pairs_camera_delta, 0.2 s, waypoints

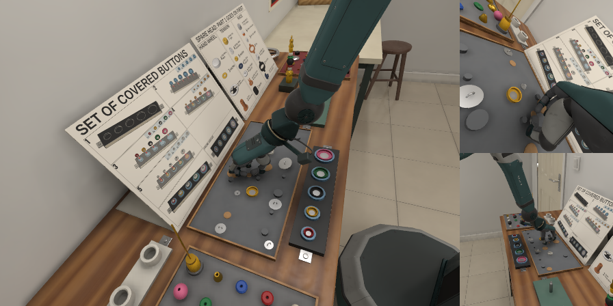R 49 58 616, 6 63 78, -100 9 1, 1, tips 17 34 106, 18 58 107, 6 44 67. Camera 474, -12 -72 -68

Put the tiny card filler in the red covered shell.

position x=+0 y=-10 z=-14 rotation rx=-0.1 ry=-0.1 rz=-0.1 grip=-1 thumb thumb_x=+0 thumb_y=+2 thumb_z=-1 index index_x=+0 index_y=-3 index_z=-1 middle middle_x=+0 middle_y=+0 middle_z=+0
